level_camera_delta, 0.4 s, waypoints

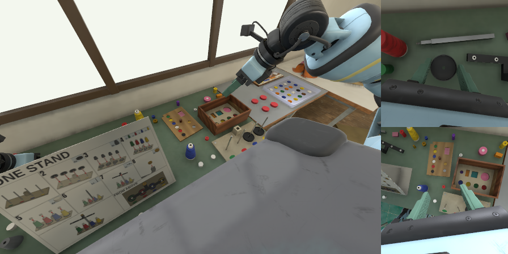R 140 245 383, -39 87 30, 58 -2 81, 67. L -612 496 238, -9 86 51, 99 0 17, 57. Base. Head -30 50. Camera 1366, 0 77 64, 100 0 0

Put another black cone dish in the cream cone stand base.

R500500500 L501349498500500500490 B500500500
